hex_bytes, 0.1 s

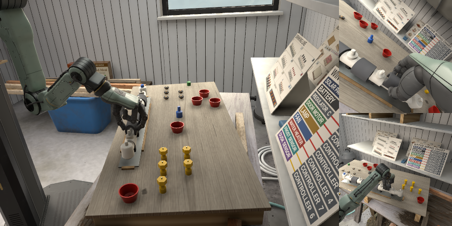R -173 458 848, 3 100 1, 100 -3 1, 35, tips 19 28 148, 31 83 150, 8 83 150, -14 52 67. Base. Camera 1264, -3 44 90, 100 7 0

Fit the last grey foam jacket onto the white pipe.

7FF80083A7F57FF7FFD27800800800800800800800800800800800800800800800
